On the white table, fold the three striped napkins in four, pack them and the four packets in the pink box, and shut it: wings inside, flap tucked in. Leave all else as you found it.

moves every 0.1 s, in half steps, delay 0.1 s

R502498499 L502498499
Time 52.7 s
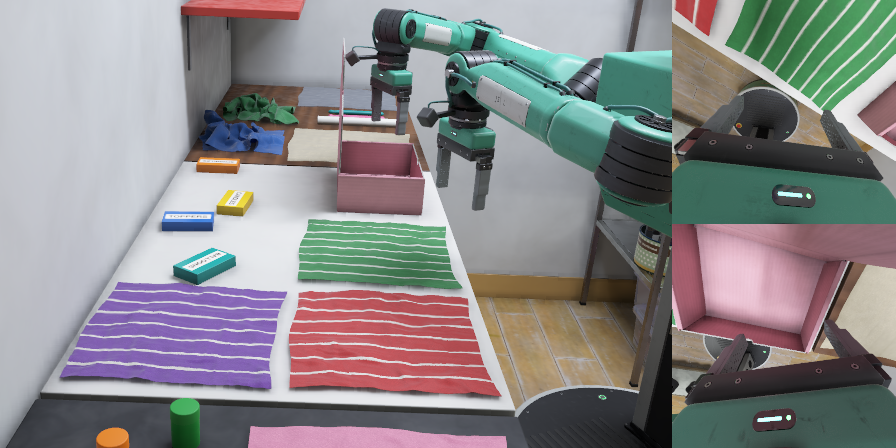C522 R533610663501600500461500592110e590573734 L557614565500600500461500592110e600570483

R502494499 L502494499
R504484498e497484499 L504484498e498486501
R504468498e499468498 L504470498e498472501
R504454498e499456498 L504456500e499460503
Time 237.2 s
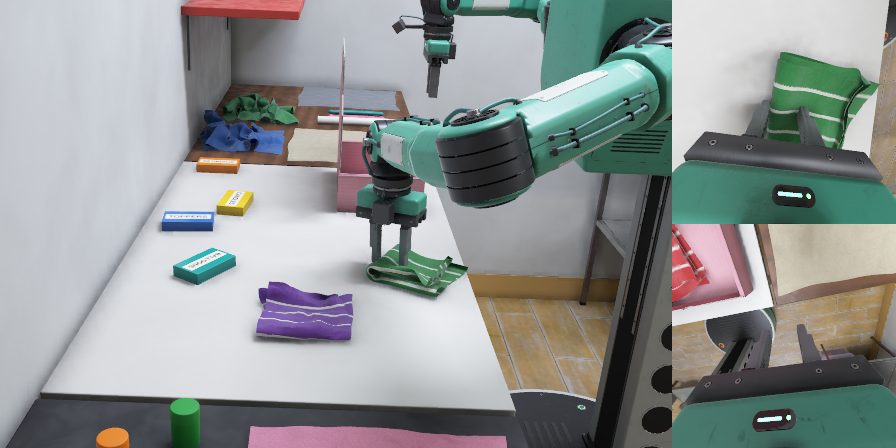C522 R560599698500600500501500600036e637547751 L527641551504600498589496455040e545565464

hold
hold
L501502497
L501504497
L504506498
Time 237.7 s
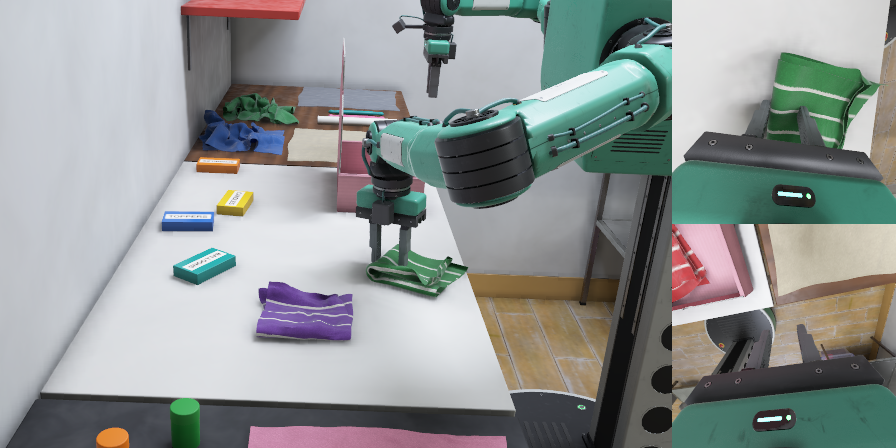C522 R560599698500600500501500600036e637547751 L527641551504600498589496455040e545566464

L502504499
L502504499
L502506499
L504506498
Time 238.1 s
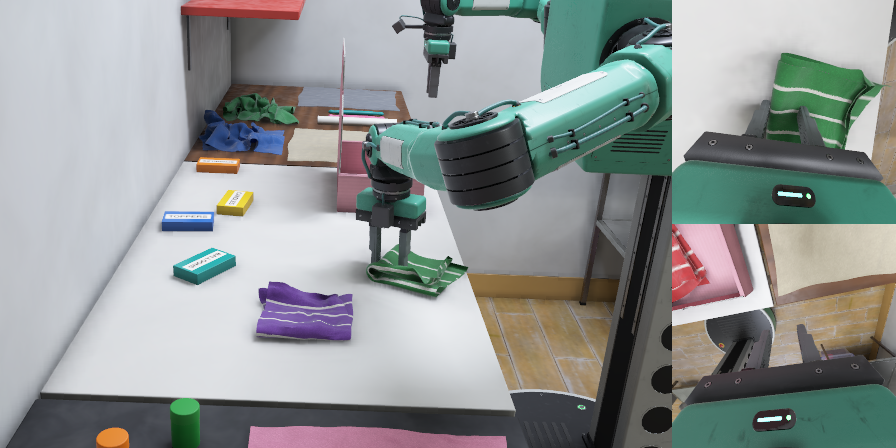C522 R560599698500600500501500600036e637547751 L527643552504600498589496455040e545567464

L504504498
hold
hold
L504506498500500500492
hold
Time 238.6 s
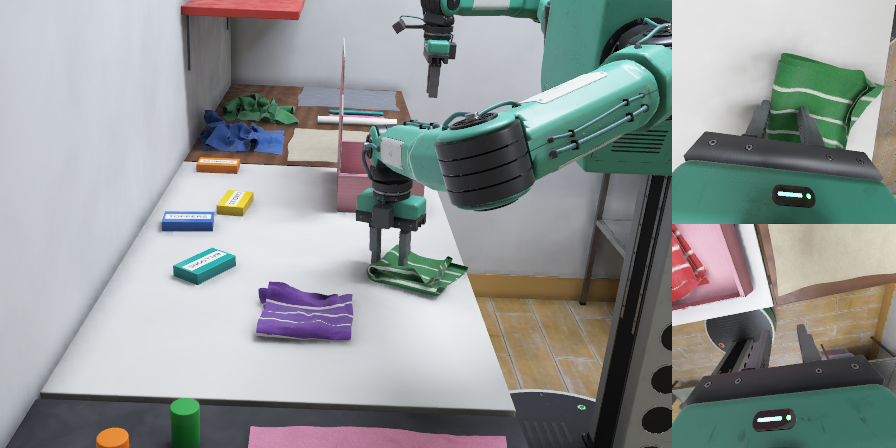C522 R560599698500600500501500600036e636547751 L527643552503600498589496455039e545567464

L501504497500500500492
L501504497
L502504499500500500492
hold
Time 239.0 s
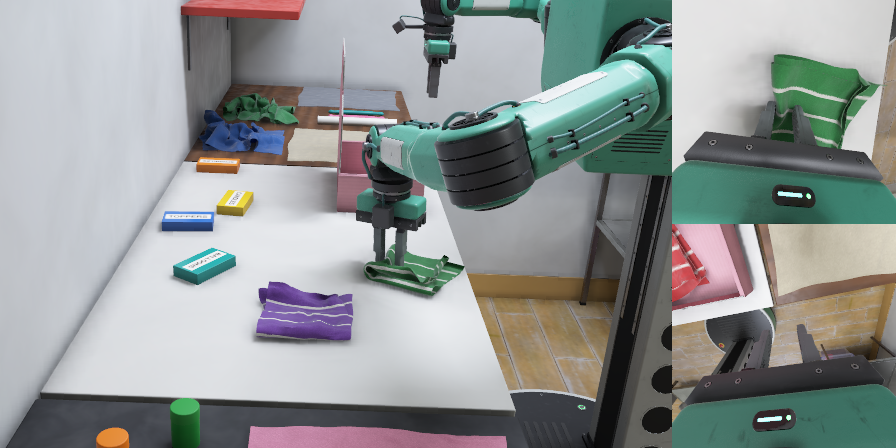C522 R560599698500600500501500600036e636547751 L527643551504600498589496455018e545567464

L502506499500500500492
hold
L501504497502500499495
hold
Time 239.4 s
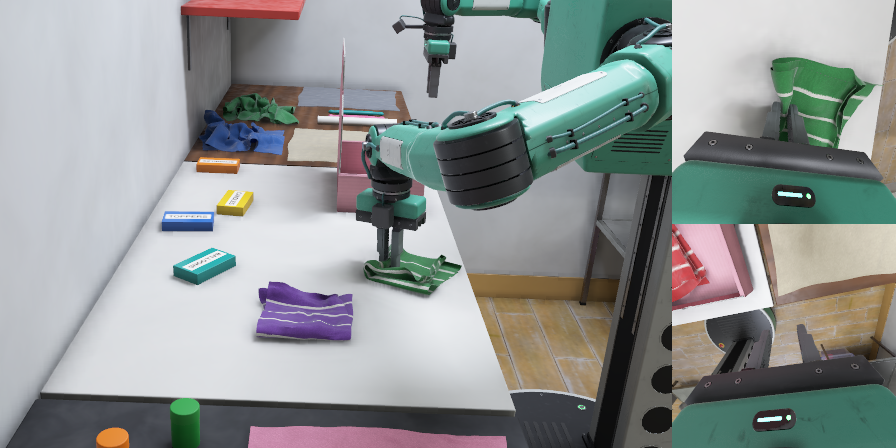C522 R560599698500600500501500600036e636547751 L527643552504600498589495455009e545567465

hold
hold
L504506498501500502497
L504506498501500502497
L503504496500500500497
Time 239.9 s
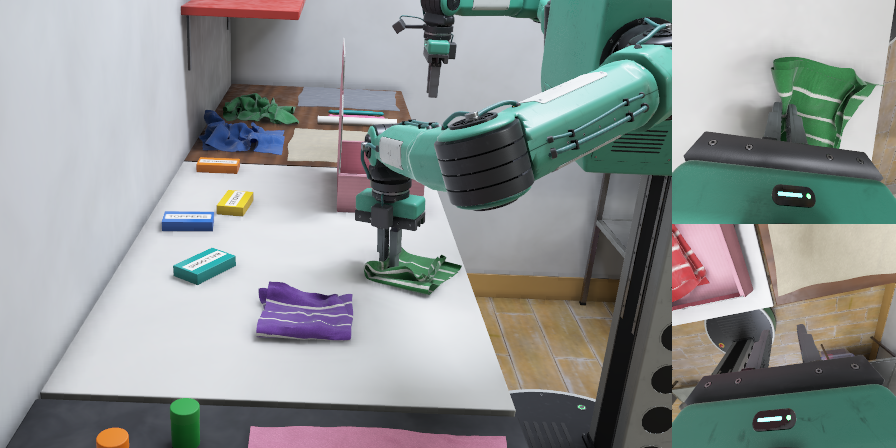C522 R560599698500600500501500600036e636547751 L527643552504600498589496455008e545567464

L503504496500500500497
L504506498500500500497
hold
L505506496500500500497
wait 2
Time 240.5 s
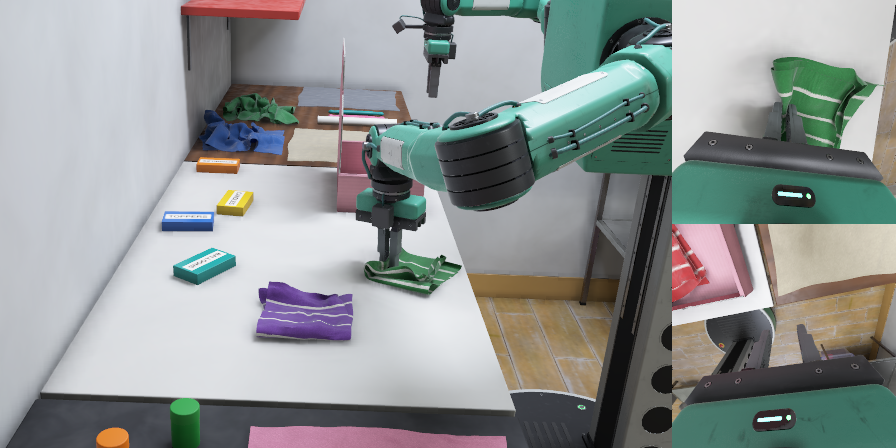C522 R560599698500600500501500600036e636547751 L527643552503600498589496455008e545567464

L505494497499500498500
L507482496
L509466496
L512452492
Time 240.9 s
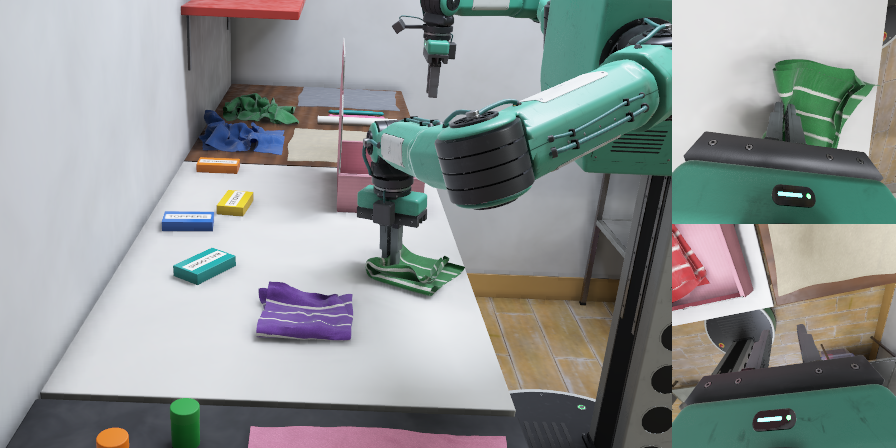C522 R560599698500600500501500600036e636547751 L528640551504600498589495455005e545566464

L519438489501500502497
L524432486502500504500
L530428483502500504500
L532430484502500504500
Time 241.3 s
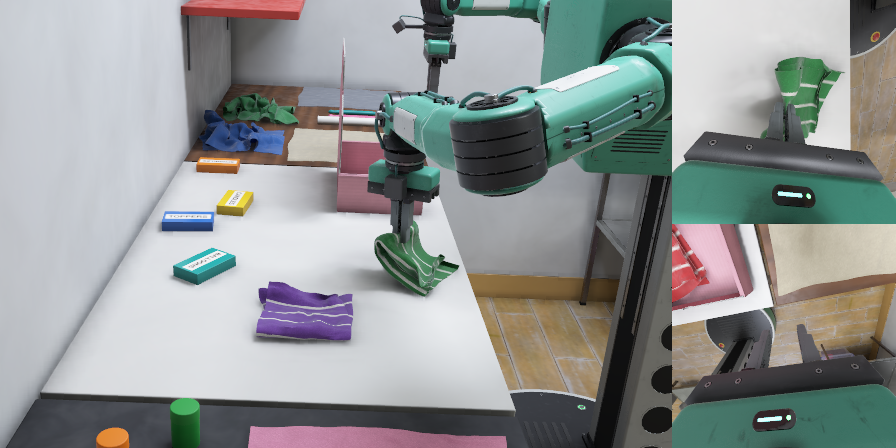C522 R560599698500600500501500600036e637547751 L532627549502600499589498455004e548560460

L534430488501496502500e516464479
L533428490501492502500e513462485
L529430495500486500500e506460490
L523434498499482498500
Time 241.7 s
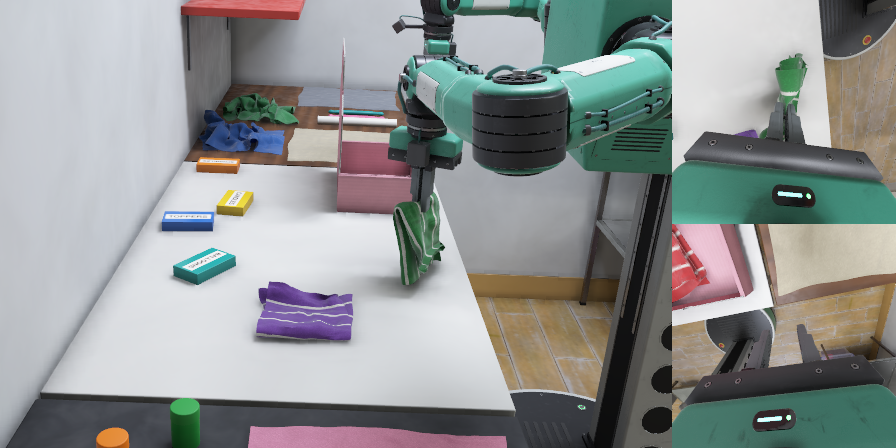C522 R560599698500600500501500600036e636547751 L539610547500600500592500460004e552551455

L513446500499478498500
L504462503500472500500
L499470507500470500500
L500472513500470500500
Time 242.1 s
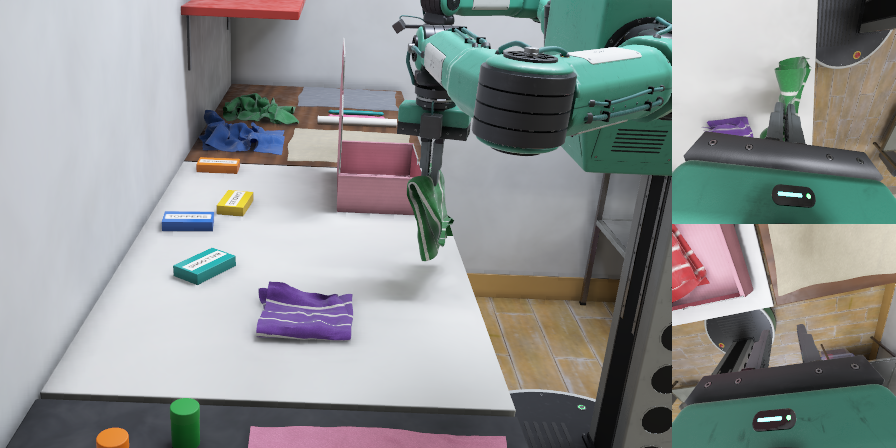C522 R560599698500600500501500600036e636547751 L541601547500600499597499476004e552547455

L498476519500470500500
L499478521500468500500
L497478521500468500500
L496480524500470500500
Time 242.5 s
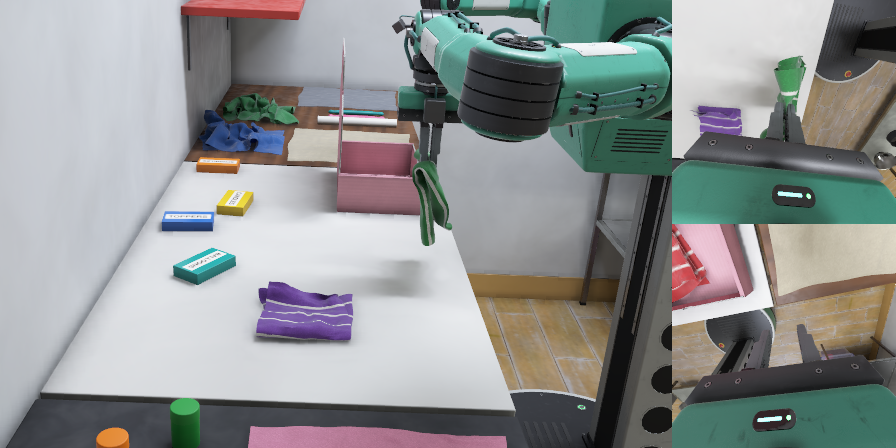C522 R560599698500600500501500600036e636547751 L540596551501600500600499499004e548544459

L495482527500470500500
L496484529500470500500
L498486528500470500500e479484526
L498488528500468500500e480482528
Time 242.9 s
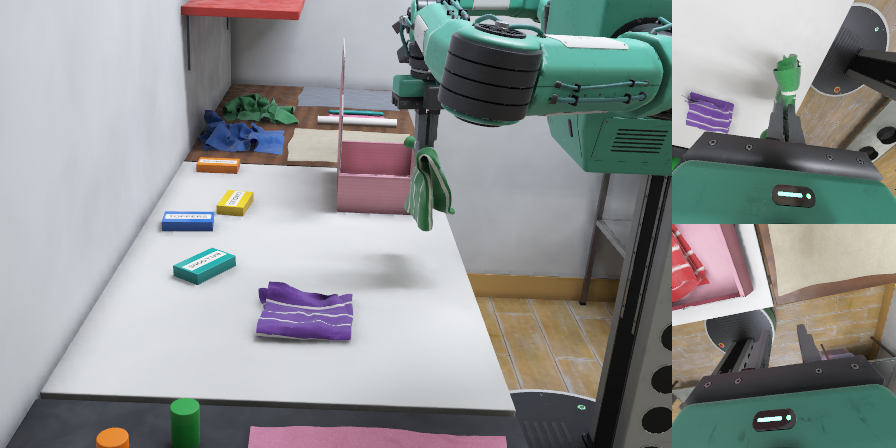C522 R560599698500600500501500600036e636547751 L539592558501600500597499524004e542540466

L495488527501468502500
L495490527501470502500
L497490526501470502500
L495490527501470502500
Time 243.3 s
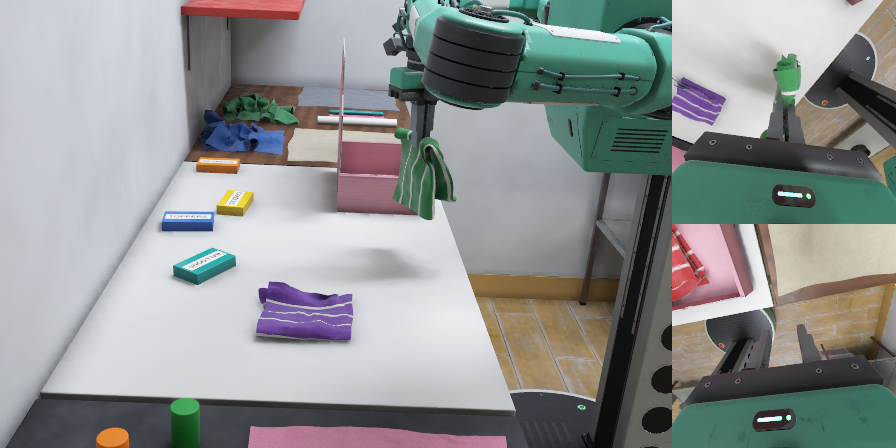C522 R560599698500600500501500600036e636547751 L537590565500600500589500546004e538537472

L494492529501470502500
L495492531501470502500
L495492531501470502500
L493492532503470501500
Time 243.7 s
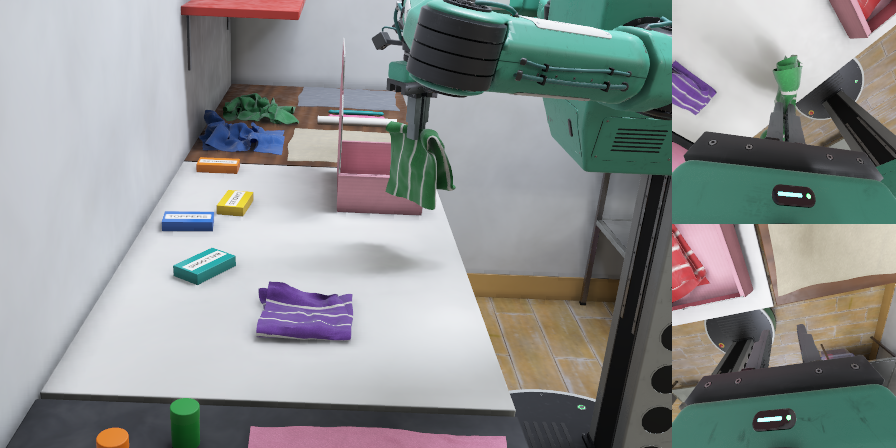C522 R560599698500600500501500600036e636547751 L536589572499600500576501565004e534535479

L493492532504468503500
L492492533502468504500
L492492535501470502500e485482538
L493494537501470502500
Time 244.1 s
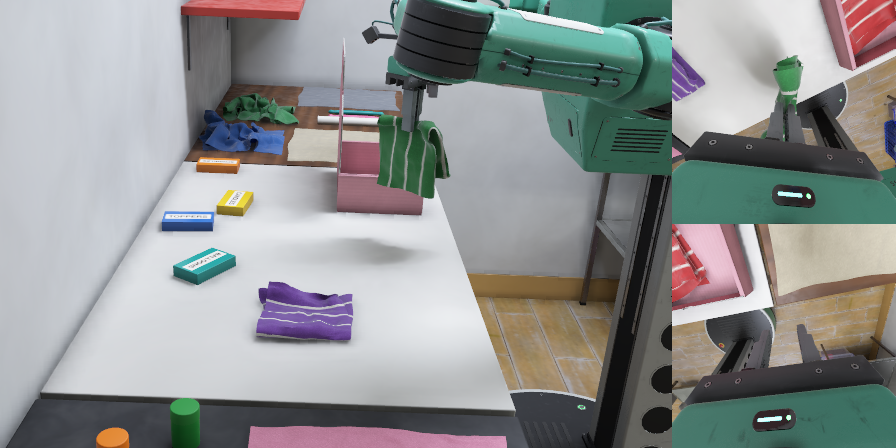C522 R560599698500600500501500600036e636547751 L534587579498600501559501581004e531533486

L492494537501470502500
L492494537501470502500
L490494538502470504500
L491496540502468504500
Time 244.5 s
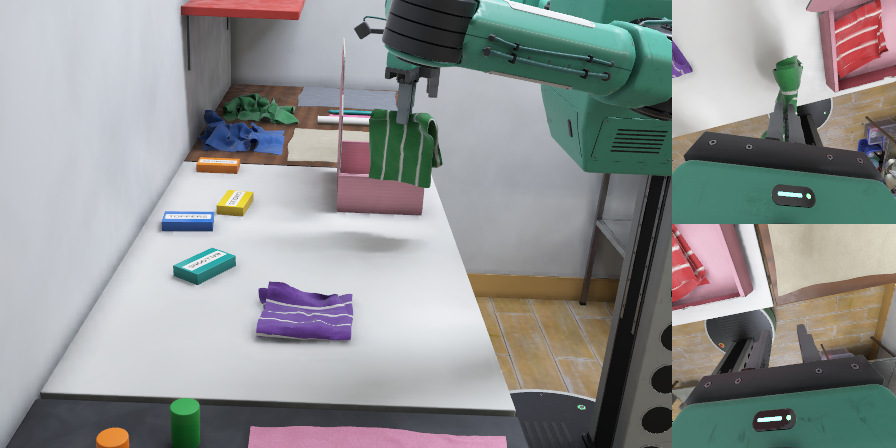C522 R560599698500600500501500600036e636547751 L532586588496600500539501592004e528530495

L492496542501468502500
L491496540501470502500
L491496536502474504500
L493498530502478504500
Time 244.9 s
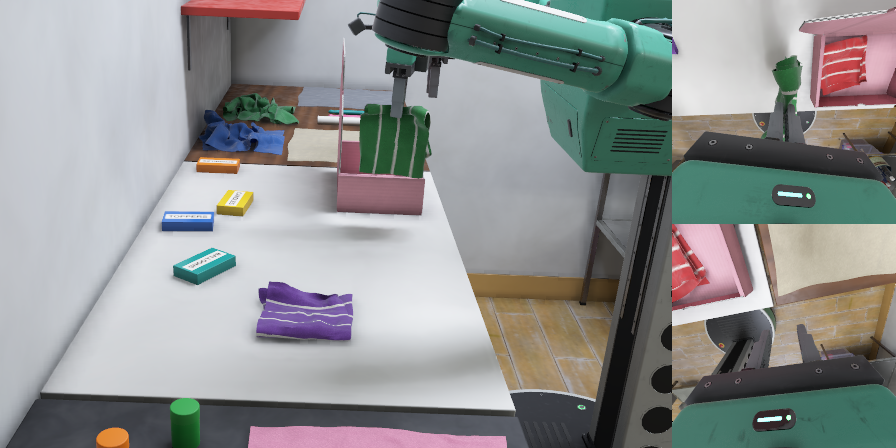C522 R560599698500600500501500600036e636547751 L529586597494600500518501598004e526528504

L495498522501484502500
L498498514502490499500
L501498506502494499500
hold
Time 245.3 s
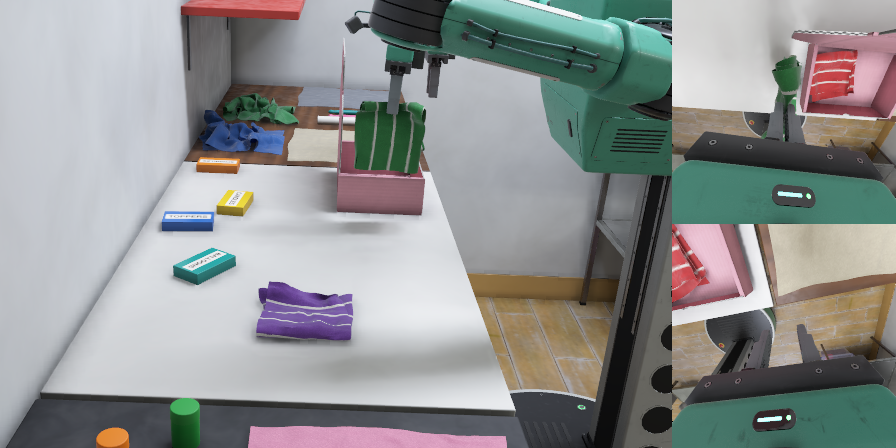C522 R560599698500600500501500600036e636547751 L528586601494600500509500600004e525528508

hold
hold
hold
hold
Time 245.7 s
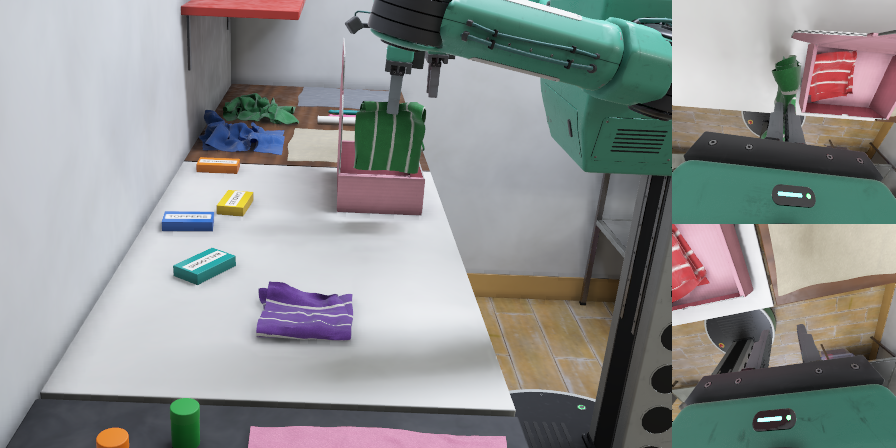C522 R560599698500600500501500600036e636547751 L528586601494600500509500600004e525528508

hold
hold
L501496506
L499494516
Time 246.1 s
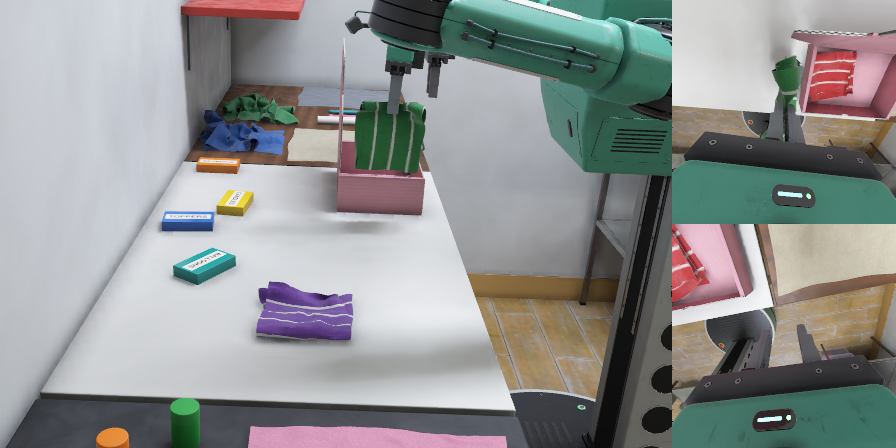C522 R560599698500600500501500600036e636547751 L528586601494600500509500600004e525528508

L497494526499498503500
L497492535
L498492546501498502500e496490551
L496492551503496501500e497490553
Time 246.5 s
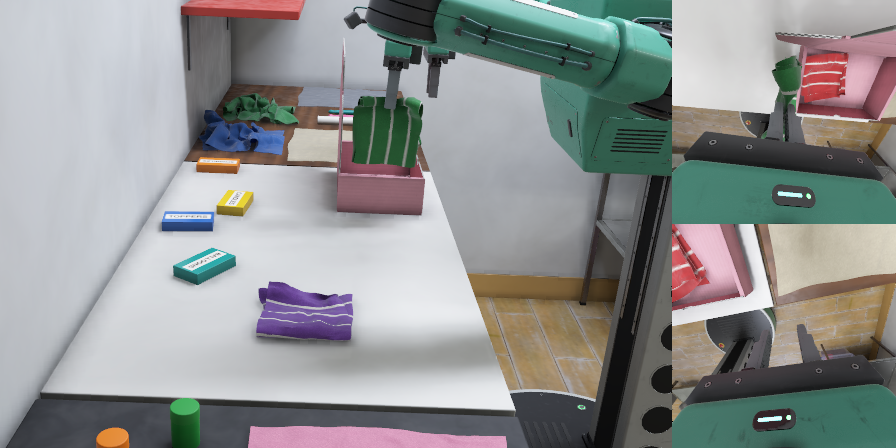C522 R560599698500600500501500600036e636547751 L527584608493600499508501600004e524527514

L496494555
L496494555501496502500
L497496557
L499498558
